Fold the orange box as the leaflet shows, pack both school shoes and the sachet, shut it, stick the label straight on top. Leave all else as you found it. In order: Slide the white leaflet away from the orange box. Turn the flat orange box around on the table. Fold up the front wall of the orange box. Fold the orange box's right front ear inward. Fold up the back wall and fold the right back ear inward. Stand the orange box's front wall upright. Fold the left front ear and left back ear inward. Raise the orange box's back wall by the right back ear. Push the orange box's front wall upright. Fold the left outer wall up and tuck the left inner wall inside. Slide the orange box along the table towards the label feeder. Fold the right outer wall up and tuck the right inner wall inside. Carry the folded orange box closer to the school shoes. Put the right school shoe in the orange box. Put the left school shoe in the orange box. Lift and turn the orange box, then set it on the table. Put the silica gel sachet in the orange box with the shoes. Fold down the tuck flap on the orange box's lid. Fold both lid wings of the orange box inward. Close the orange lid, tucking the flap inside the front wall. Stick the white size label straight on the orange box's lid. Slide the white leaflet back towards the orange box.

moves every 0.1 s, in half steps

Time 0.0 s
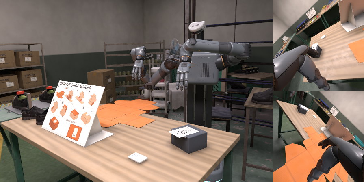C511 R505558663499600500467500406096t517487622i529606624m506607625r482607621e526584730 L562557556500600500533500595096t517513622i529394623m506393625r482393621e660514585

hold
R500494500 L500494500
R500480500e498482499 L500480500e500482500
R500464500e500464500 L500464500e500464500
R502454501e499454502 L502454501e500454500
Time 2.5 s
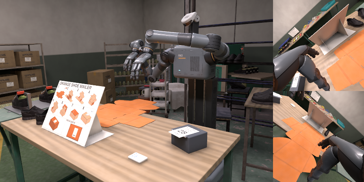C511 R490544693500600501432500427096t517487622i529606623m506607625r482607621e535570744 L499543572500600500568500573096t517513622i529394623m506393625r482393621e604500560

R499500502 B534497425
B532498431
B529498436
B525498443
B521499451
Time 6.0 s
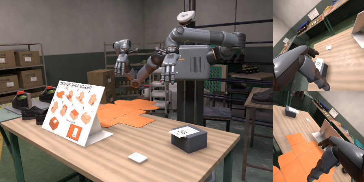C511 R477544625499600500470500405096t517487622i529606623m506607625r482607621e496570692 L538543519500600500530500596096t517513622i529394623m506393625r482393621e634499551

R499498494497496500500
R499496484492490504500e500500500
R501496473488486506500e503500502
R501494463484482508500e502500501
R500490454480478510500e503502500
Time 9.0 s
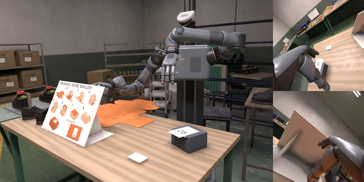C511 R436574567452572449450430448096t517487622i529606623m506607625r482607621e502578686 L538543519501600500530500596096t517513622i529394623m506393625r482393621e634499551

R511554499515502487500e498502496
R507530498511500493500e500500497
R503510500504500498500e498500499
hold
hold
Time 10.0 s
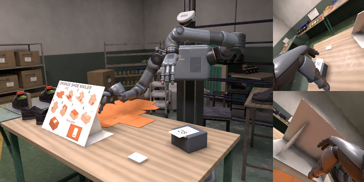C511 R432586561452573451449431448084t517496624i528596625m506597625r483597621e505583678 L538543519501600500530500596096t517513622i529394623m506393625r482393621e634499551

R481536472495498506500t500512500i499489500m500488500r501488500
R484534478494498505500t500503500i500498500m500499500r501494500
R485536481t500513501i500493501m500496500r500496500
R486538482t500503500i500497500m500497500
R488536483t500507500i500496500m500497500
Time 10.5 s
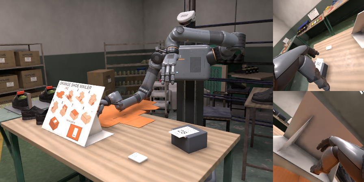C511 R427595555450570448452428450063t517508624i527586625m506589625r484588621e512589666 L538543519501600500530500596096t517513622i529394623m506393625r482393621e634499551

R490534487t501516499i499491500m500494500r500499500
R495530491t500500499i500499500m500499500
R498524496t500494500i500503500
R501520498t499490500
R500514500
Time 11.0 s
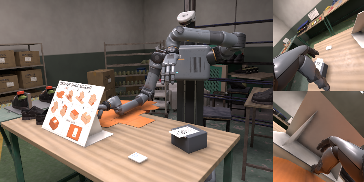C511 R426601553450569448452428450059t517511624i527586625m506587625r484587621e517591659 L538542519500600500530500596096t517513622i529394623m506393625r482393621e634499551

R500518500t500494500
R498518499t500492500
Rt501490500
R496516499t501488500
Rt501486500
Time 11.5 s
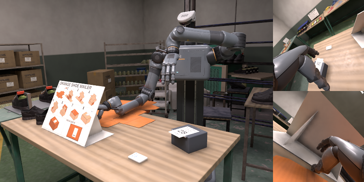C511 R427602553450569448452428450057t516514624i527587625m506587625r484587621e518591658 L538542520500600500530500595096t517513622i529394623m506393625r482393621e634499551

Rt501485499
Rt501484499
R492508497t502483499
R491500493t502481499
R487502487t502482499
R485506486501500498500t501485499
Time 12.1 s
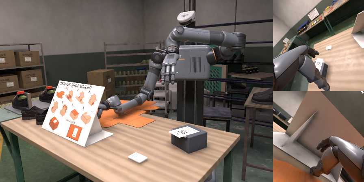C511 R425600552450569448452428450066t516504623i527587625m506587625r484587621e515590658 L538542520500600500530500595096t517513622i529394623m506393625r482393621e634500551

R480512480
R474514472501500498500t502491499
R467518464502500497500t502494499
R462518461505500496500t502495499
R459520455505500496500t501497500
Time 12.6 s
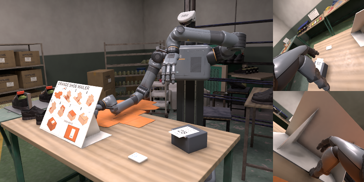C511 R420600545453573450450432447070t517501623i527587625m506587625r484587621e506586653 L539542520500600500530500596096t517513622i529394623m506393625r482393621e634499551

R454518452504500495500t501498500
R455518450504500495500t501500500
R456518453505500496500t500500499e474468439
R459516455505500496500t500500499
R460514457505500496500t500499500
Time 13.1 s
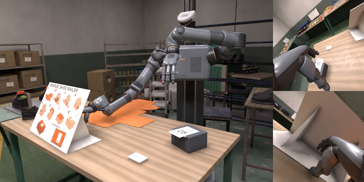C511 R410601534457577454447437443065t518505622i527587625m506587625r484587621e495577639 L538542520500600500530500596096t517513622i529394623m506393625r482393621e634499551

R462512458504500495500t500499501
R464510462502500497500t500499501
R472510468504500498500t499500500
R480512477
R487510490t500499500
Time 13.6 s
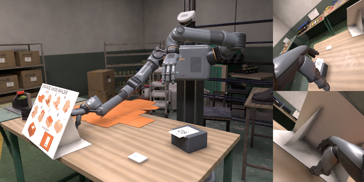C511 R401602523460581457445441441062t517508622i527587625m506587625r484587621e493566622 L538542519500600500530500596096t517513622i529394623m506393625r482393621e634499551

R496508499500500500500
Rt501498501
hold
R498504506
R505490514t500497501
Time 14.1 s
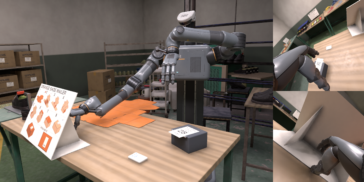C511 R401602523460581457445441441061t517510623i527587625m506587625r484587621e492565622 L538542519500600500530500596096t517513622i529394623m506393625r482393621e634499551

R512470524t500495501
R523448536501492498500t500498500
R536436545506480495500
R546434558513470490500
R551430568517466485500e421384624
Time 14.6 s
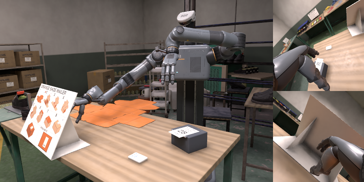C511 R407590531466583456450444434064t517506624i527587625m506587625r484587621e477559650 L538542519500600500530500595096t517513622i529394623m506393625r482393621e634499551

R541450552514474488500e452408582
R520480520506486495500
R503496502
hold
hold
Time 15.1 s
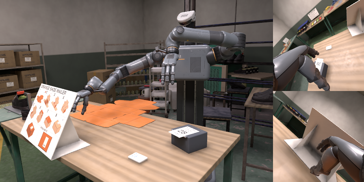C511 R415582539478588459458453423064t517506623i527587625m506587625r484587621e471547660 L538543519501600500530500596096t517513622i529394623m506393625r482393621e634499551

hold
hold
R499498502
hold
hold
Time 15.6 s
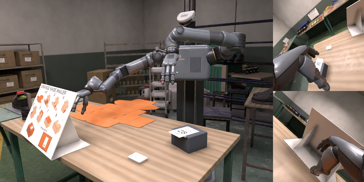C511 R415582540478588459458453423064t517506623i527587625m506587625r484587621e471546661 L538543519501600500530500596096t517513622i529394623m506393625r482393621e634499551

R502500501
hold
B499500498
B496500489
B490500473
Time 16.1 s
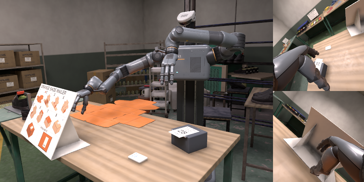C511 R414582541477588459457453423064t517506623i527587625m506587625r484587621e471546662 L537543520500600500530500595096t517513622i529394623m506393625r482393621e633499551

R498498506 L498498506 B484501454
B479501440
R497498510 L495496509 B476502432
B475502430
R502498501 B476502432
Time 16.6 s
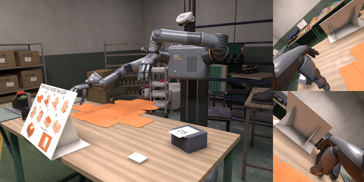C511 R396582601468588465440453435064t517506623i527587625m506587625r484587621e479546700 L510543551501600500552500585096t517513622i529394623m506393625r482393621e613499557

B478502440
B481501451
R501500496 B486501466
B493500482
R502500491 L503502492
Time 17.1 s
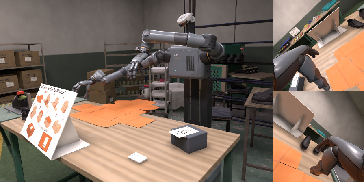C511 R393582638463588470432453445064t517506623i527587625m506587625r484587621e491546727 L499542572500600499564500577096t517513622i529394623m506393625r482393621e600499564

R500502490
hold
hold
hold
hold
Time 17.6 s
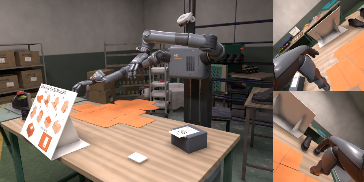C511 R393582635464588470432453444064t517506623i527587625m506587625r484587621e490546726 L499542570500600500563500577096t517513622i529394623m506393625r482393621e600499563

hold
hold
hold
L499502507504498501500
L499510517512494504500
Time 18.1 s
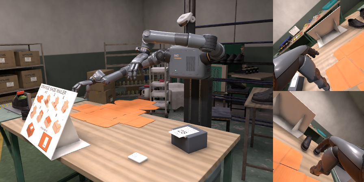C511 R393582636464588470432453444064t517506623i527587625m506587625r484587621e490546726 L499543571500600502562498578096t517513622i529394623m506393625r482393621e600500563

L498518526519490505500
L499524534529488505500e500514497
L497526546538482507500e497516498
L497528556545476507500e498522496
L496530563552472505500e498528496
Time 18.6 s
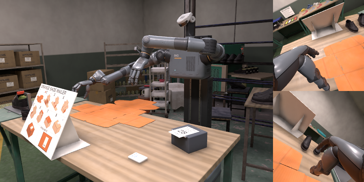C511 R393582636464588470432453444064t517506623i527587625m506587625r484587621e490546726 L498550585491594534549475583096t517513622i529394623m506393625r482393621e600504563

R501500498 L497528569560466504500e499536494
L498524574567458502500e499542494
L497516579572452495500e501546496
L499508580580448489500e501550496
L498500577585444482500e505548496
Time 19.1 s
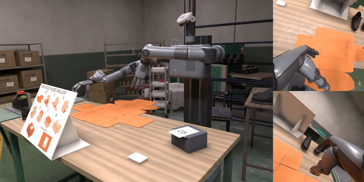C511 R393582635464588470432453444064t517506623i527587625m506587625r484587621e491546726 L496553607467555577513422561096t517513622i529394623m506393625r482393621e600516561

R500500500 L498494572589440473500e503554500
L492488569597438466500e503564502
L476476570614434464500e508580506
L459468559627430467500e514596511
L449468534631428465500e519602518
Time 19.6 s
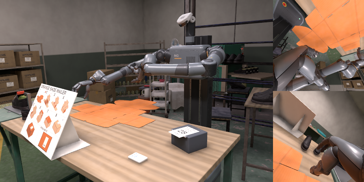C511 R393582635464588470432453444064t517506623i527587625m506587625r484587621e490547726 L489547624430496571476407471096t517513622i529394623m506393625r482393621e601535563

L448476498629428458500e523598523
L452486468620432456500e526588525
L461494449606436461500e526574525
L469504438596440461500
L483518434592444460500
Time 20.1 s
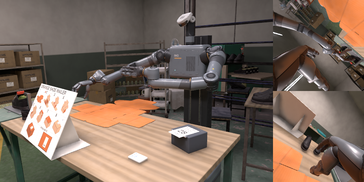C511 R393582635464588470432453444064t517506623i527587625m506587625r484587621e490546726 L475544611400494494506501400096t517513622i529394623m506393625r482393621e607555569

L493536434592446460500
L502550436589448460500
R500500503 L513562444583454461500
L523572454579458460500
L528578464573460461500
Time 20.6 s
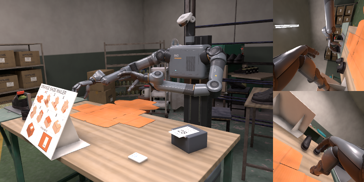C511 R393582636464588470432453444064t517506623i527587625m506587625r484587621e491546726 L479562595418549469557557441096t517513622i529394623m506393625r482393621e615568575

L532576475567462463500
L538574484561466464500
L539568492553470468500
L538562499546474470500
L536552503538476474500
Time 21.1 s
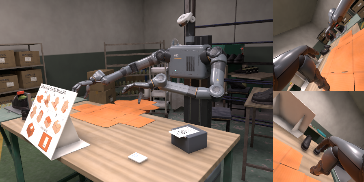C511 R393582636464588470432453444064t517506623i527587625m506587625r484587621e491546726 L489581593444581483583554488096t517513622i529394623m506393625r482393621e620576582

L532542505532480479500
L525532507526486482500
L519524505518490486500e506502502
L513514503509494492500
L506508502504498495500
